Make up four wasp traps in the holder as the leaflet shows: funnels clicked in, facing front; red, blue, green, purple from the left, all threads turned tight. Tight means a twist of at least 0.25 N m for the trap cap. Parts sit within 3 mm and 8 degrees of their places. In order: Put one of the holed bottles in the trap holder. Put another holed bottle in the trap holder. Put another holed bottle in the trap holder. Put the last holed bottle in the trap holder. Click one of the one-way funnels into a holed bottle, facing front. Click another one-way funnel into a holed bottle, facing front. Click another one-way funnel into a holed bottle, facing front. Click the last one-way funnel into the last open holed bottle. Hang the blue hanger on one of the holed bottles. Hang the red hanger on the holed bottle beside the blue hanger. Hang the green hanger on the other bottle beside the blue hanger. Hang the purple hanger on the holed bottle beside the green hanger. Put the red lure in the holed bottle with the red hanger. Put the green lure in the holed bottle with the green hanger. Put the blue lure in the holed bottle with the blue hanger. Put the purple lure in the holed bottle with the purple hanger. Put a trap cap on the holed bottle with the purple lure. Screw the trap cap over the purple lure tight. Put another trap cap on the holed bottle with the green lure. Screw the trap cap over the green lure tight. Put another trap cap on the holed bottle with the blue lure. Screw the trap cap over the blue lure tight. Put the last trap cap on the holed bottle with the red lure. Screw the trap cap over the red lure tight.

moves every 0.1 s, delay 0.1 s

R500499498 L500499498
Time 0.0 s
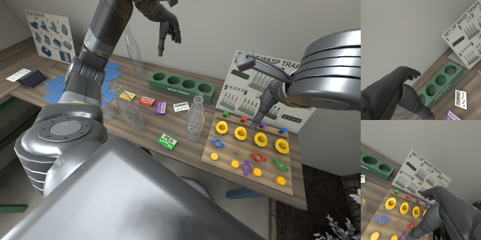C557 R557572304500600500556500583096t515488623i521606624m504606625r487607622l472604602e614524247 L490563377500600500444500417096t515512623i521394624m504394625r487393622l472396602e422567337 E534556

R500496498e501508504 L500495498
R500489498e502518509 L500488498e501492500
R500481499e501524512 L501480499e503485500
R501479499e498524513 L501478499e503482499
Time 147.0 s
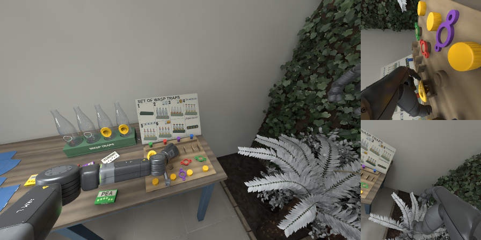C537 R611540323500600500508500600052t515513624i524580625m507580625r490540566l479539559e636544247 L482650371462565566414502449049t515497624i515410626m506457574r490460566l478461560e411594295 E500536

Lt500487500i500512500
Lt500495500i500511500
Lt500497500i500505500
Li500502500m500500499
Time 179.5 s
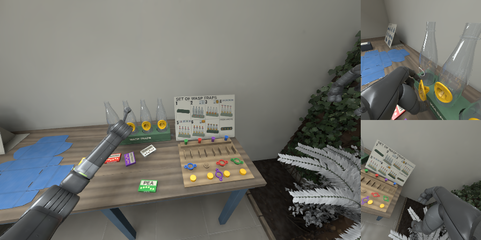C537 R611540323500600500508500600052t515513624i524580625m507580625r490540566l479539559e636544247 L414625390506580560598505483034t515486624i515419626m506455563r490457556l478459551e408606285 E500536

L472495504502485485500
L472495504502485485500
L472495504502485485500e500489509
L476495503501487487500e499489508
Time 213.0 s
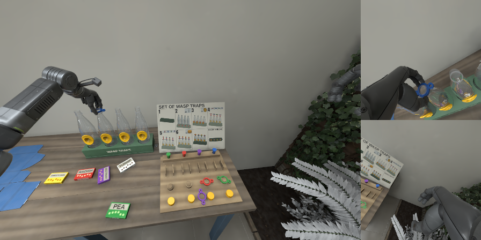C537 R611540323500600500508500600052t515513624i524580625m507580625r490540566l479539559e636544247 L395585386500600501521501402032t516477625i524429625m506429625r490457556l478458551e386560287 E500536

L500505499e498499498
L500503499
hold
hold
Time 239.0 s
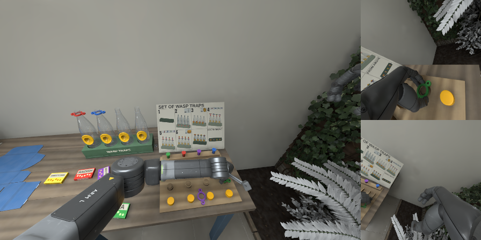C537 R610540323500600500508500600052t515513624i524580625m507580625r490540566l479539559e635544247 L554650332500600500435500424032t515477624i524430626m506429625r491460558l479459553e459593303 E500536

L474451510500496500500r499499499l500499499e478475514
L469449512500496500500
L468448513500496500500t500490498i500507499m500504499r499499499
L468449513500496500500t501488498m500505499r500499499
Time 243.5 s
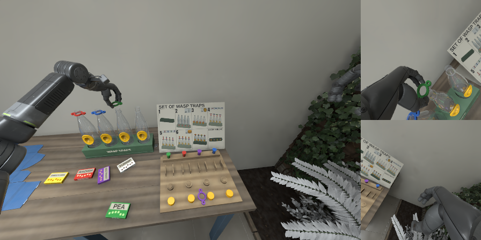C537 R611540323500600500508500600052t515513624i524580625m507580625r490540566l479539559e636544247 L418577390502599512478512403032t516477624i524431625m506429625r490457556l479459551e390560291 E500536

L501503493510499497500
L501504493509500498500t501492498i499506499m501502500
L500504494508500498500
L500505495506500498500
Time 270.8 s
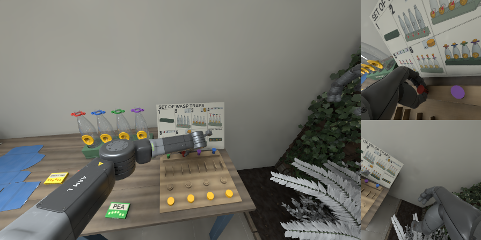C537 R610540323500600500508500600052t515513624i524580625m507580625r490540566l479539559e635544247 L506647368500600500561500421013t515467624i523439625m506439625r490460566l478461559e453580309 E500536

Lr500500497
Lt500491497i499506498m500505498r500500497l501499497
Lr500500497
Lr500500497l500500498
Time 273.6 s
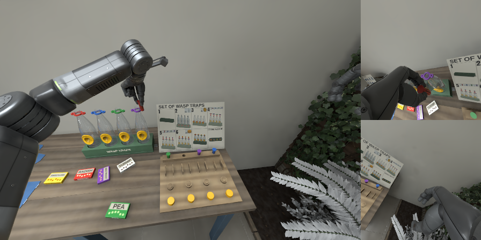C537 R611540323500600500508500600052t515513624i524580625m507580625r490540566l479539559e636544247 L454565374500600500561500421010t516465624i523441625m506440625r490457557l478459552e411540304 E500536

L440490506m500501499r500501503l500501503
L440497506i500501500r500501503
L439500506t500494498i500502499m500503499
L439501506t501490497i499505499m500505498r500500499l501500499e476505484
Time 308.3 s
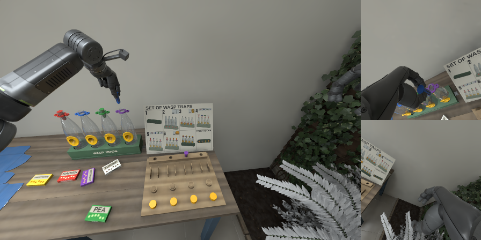C537 R611540323500600500508500600052t515513624i524580625m507580625r490540566l479539559e636544247 L425561380500600500526500403009t515465623i523441625m506441625r490457556l478458551e395542294 E500536

L437499505501494500500e485500487
L437499505500494500500e489499489
L436500505500494500500
L436500505500494500500
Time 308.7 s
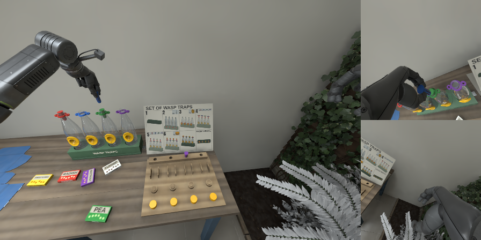C537 R611540323500600500508500600052t515513624i524580625m507580625r490540566l479539559e636544247 L402561383500600500534500406009t515465623i523441625m506441625r490457556l478458551e390543290 E500536

L436499505501494500500
L440502505501493501500
L444510505500493501500
L458516504500494501500
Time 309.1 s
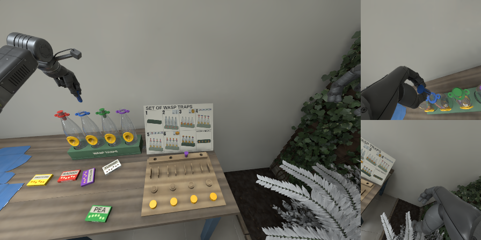C537 R611540323500600500508500600052t515513624i524580625m507580625r490540566l479539559e636544247 L378562385500600501542500409009t515465623i523441625m506441625r490457556l478458551e389543289 E500536

L477519502500496500500
L494515500
hold
hold
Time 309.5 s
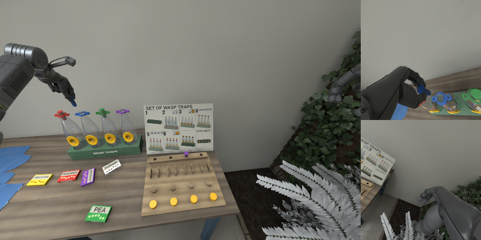C537 R611540323500600500508500600052t515513624i524580625m507580625r490540566l479539559e636544247 L370568386500600500546500411009t515465623i523441625m506441625r490457556l478458551e390545290 E500536

hold
hold
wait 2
Lt501491498m499505498
L500500498
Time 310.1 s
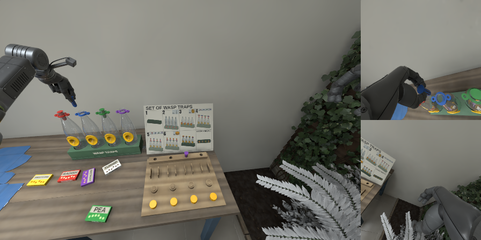C537 R611540323500600500508500600052t515513624i524580625m507580625r490540566l479539559e636544247 L370568386500600500546500411009t515465623i523441625m506441625r490457556l478458551e389545290 E500536

hold
Lt501492498m500503499
Lt501494498i500504499m500502499
Lt501495499i500503499
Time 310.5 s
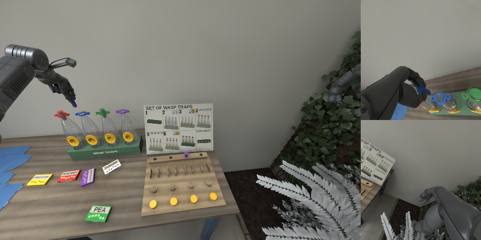C537 R611540323500600500508500600052t515513624i524580625m507580625r490540566l479539559e636544247 L370569385500600500546500411009t515465624i523441625m506442625r490457556l478458551e389545290 E500536

Lt501497499m500501499r500501501l500501501
L502499499t500498499i499502499r500501502l501501502
L504500498501500500500m500501500r500501503
L505501497t501494499l501501502
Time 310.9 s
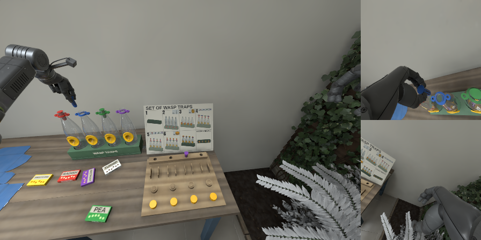C537 R611540323500600500508500600052t515513624i524580625m507580625r490540566l479539559e636544247 L370569385500600500546500411010t515467624i524441625m506441625r490458557l478459552e389545290 E500536

L505501496502499501500t501490498i499504499m500503499l501500500
L505501496t501490497i499505498m500504498r500499498l500500499e493500493
L505501496i499506498m500505498
L506501497501500500500t500494499i499505499m500504499r500499498l500499498
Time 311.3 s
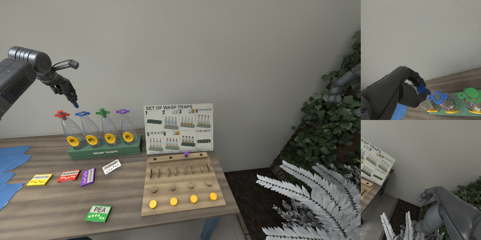C537 R611540323500600500508500600052t515513624i524580625m507580625r490540566l479539559e636544247 L372570385499600502546502411009t515465624i523441625m506441625r490458558l478459552e387547287 E500536

L506502497t500495499m500503499l500499499
L505502497501500501500
L505501497t501496499i500503499m500502499
L505502497501500500500t501497499i500502499m500501499r500501501l501501501
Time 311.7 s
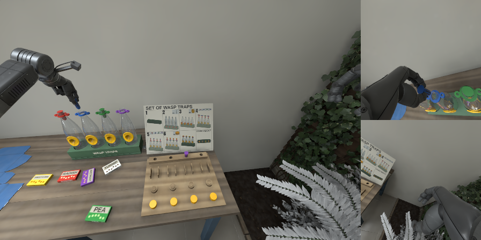C537 R611540323500600500508500600052t515513624i524580625m507580625r490540566l479539559e636544247 L374571384498600503546504411009t515466624i523441625m506442625r490457557l478458551e385547286 E500536

L505503496501500500500t500498499r500501503l501501502
L504503497i500501500r500501503l501501503
L502504498t500498500r500501503l500501503
L500505499t500495499i499502500
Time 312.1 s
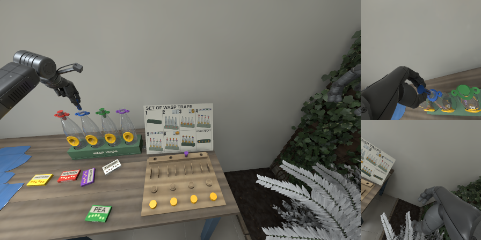C537 R611540323500600500508500600052t515513624i524580625m507580625r490540566l479539559e636544247 L376572383498600504546505411010t515467624i524441625m506441625r490458559l479459554e383548284 E500536

L499506499i499503499
L500506499501500500500t500496499
L500506499t501498499i500502499m500501500
L500505499
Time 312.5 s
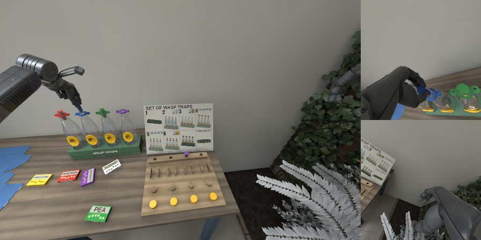C537 R611540323500600500508500600052t515513624i524580625m507580625r490540566l479539559e636544247 L376575383498600505546505411010t515466624i524441625m506441625r490459561l478460555e383549284 E500536

L499505499t501499500i500501500r500500501l501500501
L500506499t500497500i500502500
L500506499t500494498i499503499m500502499l501500500
L500506499t500495499m500501500r500500499
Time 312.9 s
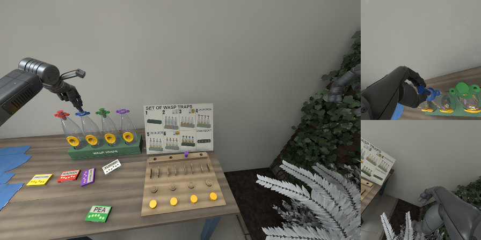C537 R611540323500600500508500600052t515513624i524580625m507580625r490540566l479539559e636544247 L376577383498600505546505412011t515467625i524441626m506441625r490459562l479460556e382551283 E500536

L500505499t500496499m500502500
L500506499t501497500
L500505499t501498500i500502500r500500501
L500504499l500500501
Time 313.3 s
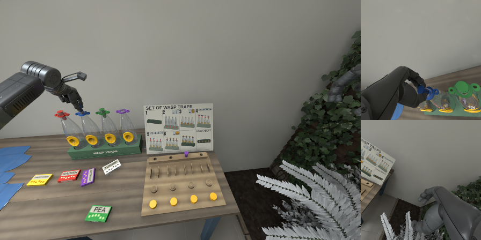C537 R611540323500600500508500600052t515513624i524580625m507580625r490540566l479539559e636544247 L376580383498600505546505412010t515467625i523441625m506441626r490459561l479460555e382552283 E500536

L500502499m501501499r500500502
Lt500498499l500500502
hold
Li500501499r500501501
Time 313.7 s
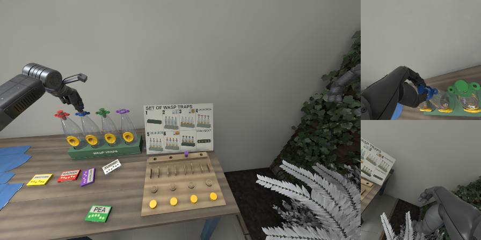C537 R611540323500600500508500600052t515513624i524580625m507580625r490540566l479539559e636544247 L376581383498600505546505411011t515467625i524441626m507441625r490459563l479460557e382552282 E500536

Lt500498500
Lt500499500i500501500m499500500r499500500
Lt500501500i500499500m500499500r500499499
Li500499500m500498500
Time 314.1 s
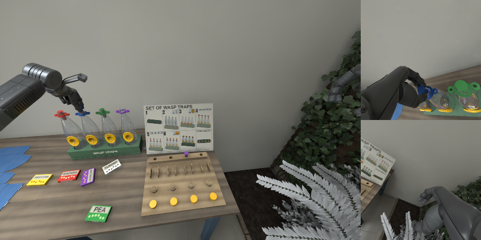C537 R611540323500600500508500600052t515513624i524580625m507580625r490540566l479539559e636544247 L376581383498600505546505411011t515468625i524441626m506441625r490459563l479460558e382552282 E500536

Lt500502500i500498500m501498500
Lt500503500i500497500m500497500
Lt500506500i500493500m500494500r500501501
Lt500509500i500490500m500490500r500500502l500501501
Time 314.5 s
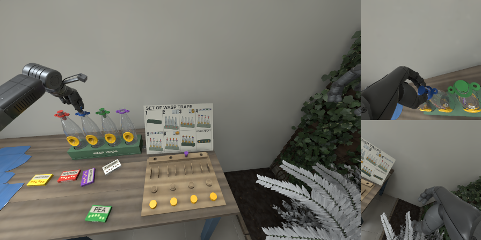C537 R611540323500600500508500600052t515513624i524580625m507580625r490540566l479539559e636544247 L376581383498600505546505412017t515470625i524438625m507438625r490459563l479460558e382552282 E500536

Lt500506500m500492500l500500501
Lr500500502l500500501
Ll500500501
hold
hold
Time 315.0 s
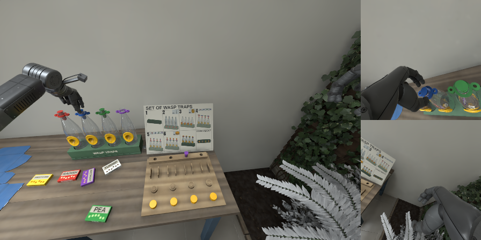C537 R611540323500600500508500600052t515513624i524580625m507580625r490540566l479539559e636544247 L376581383498600505546505411033t515477625i524429626m507429625r490459566l478461559e382552282 E500536

L500500499
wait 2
L500500499
hold
L500499499
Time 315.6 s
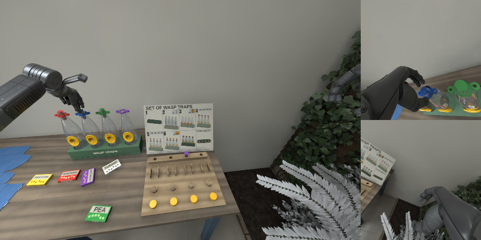C537 R611540323500600500508500600052t515513624i524580625m507580625r490540566l479539559e636544247 L376581383498600505546505411033t515477625i524429626m507429625r490459566l478461559e381553282 E500536

L499489499
L501478499t500502500i499498500m500498500
L513473498t500503500i499497500m500497500
L528477496i500497500
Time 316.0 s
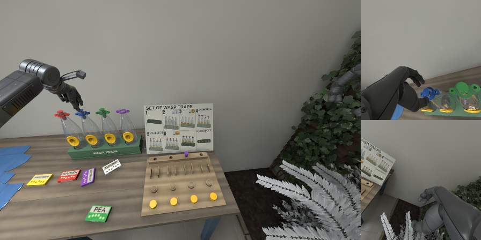C537 R611540323500600500508500600052t515513624i524580625m507580625r490540566l479539559e636544247 L377576383498600505546505412035t515478625i524428626m507428625r490459566l478461559e382551283 E500536

L544485494e504493505
L555493493499500500500e505494504
L561498492
L562499492
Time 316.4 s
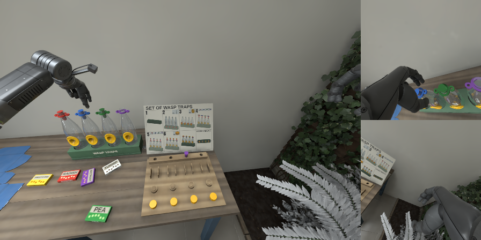C537 R611540323500600500508500600052t515513624i524580625m507580625r490540566l479539559e636544247 L394572381498600505546505411039t515480625i524426626m507426625r490459566l478461559e383548284 E500536

L562499492
L562500492
L561500492499500500500
L562499492e523494520
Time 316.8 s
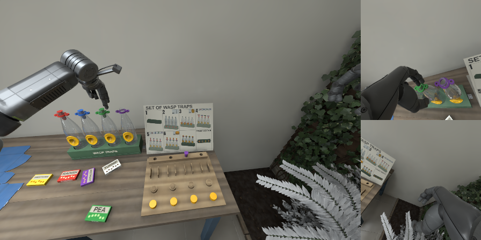C537 R611540323500600500508500600052t515513624i524580625m507580625r490540566l479539559e636544247 L417572378498600504546505412039t515480625i524426626m507426625r490459566l478461559e388548289 E500536

L562499492e526492520
L562499492499501499500
L561503492
L561504492
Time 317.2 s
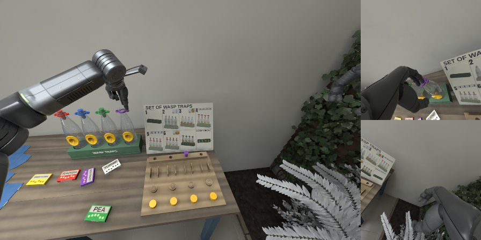C537 R611540322500600500508500600052t515513624i524580625m507580625r490540566l479539559e636544247 L441571376498600503546503411039t515480625i524426626m507426625r490459566l478461559e397545297 E500536

L559513492
L555522492499500500500e533506518
L550531493e531511516
L545539493e530515514
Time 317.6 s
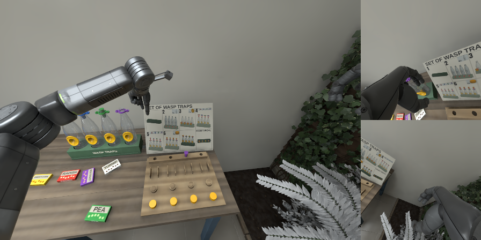C537 R611540323500600500508500600052t515513624i524580625m507580625r490540566l479539559e636544247 L463578373499600502546503411039t515480625i524426626m507426625r490459566l478461559e410547305 E500536

L541547494499500499500e528522512
L537548495e527524510
L534549495e526524508
L534551494e528525507
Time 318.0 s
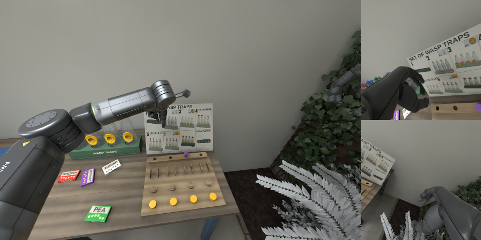C537 R611540323500600500508500600052t515513624i524580625m507580625r490540566l479539559e636544247 L479596371499600501546501411039t515480625i524426626m507426625r490459566l478461559e420554309 E500536

L535550494e531526506
L535550495e532526504
L535550495e533526502
L534550495499500499500
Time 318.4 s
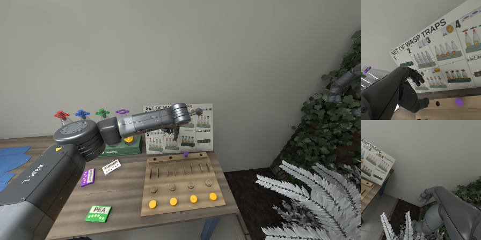C537 R611541323500600500508500600052t515513624i524580625m507580625r490540566l479539559e636544247 L493616370499600501546501411039t515480625i524426626m507426625r490459566l478461559e431564311 E500536

L535550494
L533547495
L525537495
L516523497
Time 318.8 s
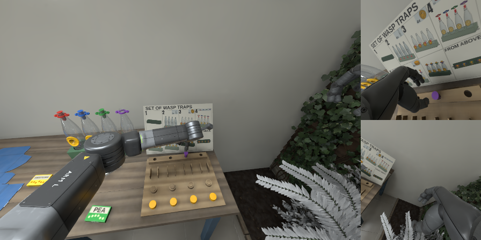C537 R611541323500600500508500600052t515513624i524580625m507580625r490540566l479539559e636544247 L506634368500600500546500411039t515480625i524426626m507426625r490459566l478461559e445575311 E500536

L507510498
hold
hold
hold
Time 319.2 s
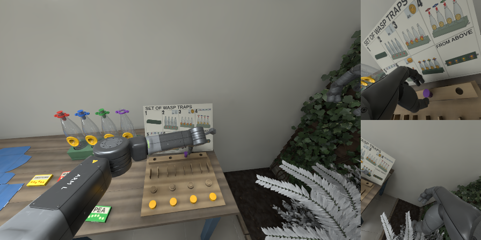C537 R610541323500600500508500600052t515513624i524580625m507580625r490540566l479539559e635544247 L509639368500600500546500411039t515480625i524426626m507426625r490459566l478461559e450578310 E500536

hold
L499506499
L499514498
L498520497e504507498
L498519497
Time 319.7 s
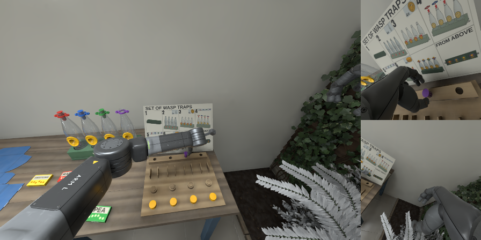C537 R611541323500600500508500600052t515513624i524580625m507580625r490540566l479539559e636544247 L509641368500600500546500411039t515480625i524426626m507426625r490459566l478461559e450580309 E500536

L498511498
hold
hold
L499499499t500495500i500503500m500503500
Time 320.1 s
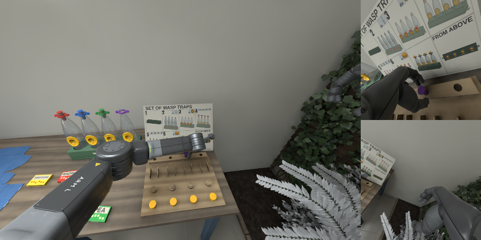C537 R611541323500600500508500600052t515513624i524580625m507580625r490540566l479539559e636544247 L508647367500600500546500411039t515480625i524426626m507426625r490459566l478461559e450581309 E500536

Lt500490500i500509500m500509500
Lt500487500i500513500m500512500
Lt500497500i500504500m500503500
Lt501494498i499503499m499503499r500500499l501500499
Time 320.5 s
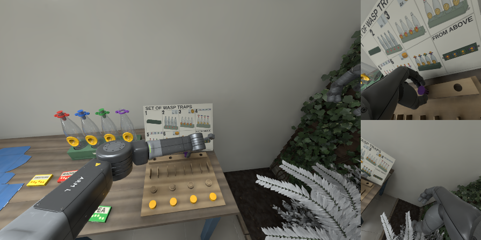C537 R611541323500600500508500600052t515513624i524580625m507580625r490540566l479539559e636544247 L508647367500600500546500411019t515470625i524436626m507436626r490459566l478461559e450581309 E500536

Lt500498500i500503500m500503500r500501500l501500500
Lt500498500i500502500m500502500
Lt500496499i500503499m500502499r500500499l500500499
Lt500499500i500502500m500502500r500500501l500500501
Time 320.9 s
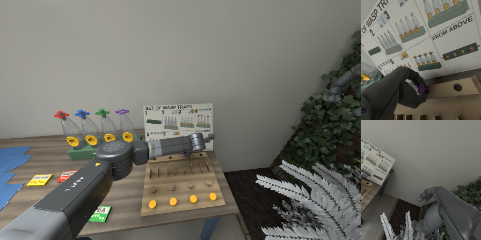C537 R610541323500600500508500600052t515513624i524580625m507580625r490540566l479539559e636544247 L508647367500600500546500411015t515468624i524438625m506438625r490460566l479461559e450581309 E500536

Lt500498500i500502500m500502500r499500500
Lt501494498i499503499m500503499r500500499l500500499
Lt501490497i499505498m500504498r500500497l500500497
Lr500500497l501500497
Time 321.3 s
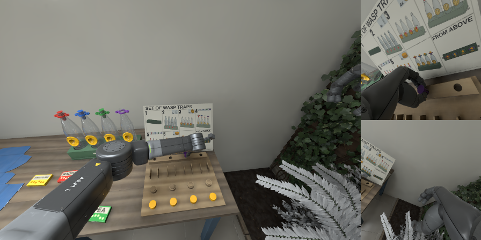C537 R610541323500600500508500600052t515513624i524580625m507580625r490540566l479539559e636544247 L508647367500600500546500411010t515465624i523440625m506440625r490460565l479461559e450581309 E500536

Lm500504499r500500497l501499497
Lr500500497
Lr500500497l500500498
Lt500491497i499505499m499504498r500500497l500500498
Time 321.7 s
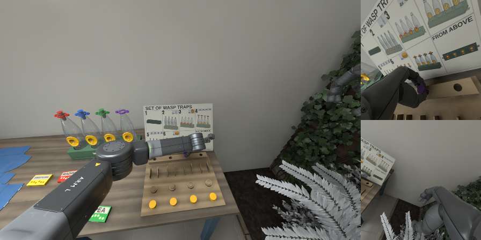C537 R611541323500600500508500600052t515513624i524580625m507580625r490540566l479539559e636544247 L508647367500600500546500411009t515465624i524440625m507440625r490460561l479460555e450581309 E500536

hold
L499493499r500499497l500499498
L499482499
L497468500
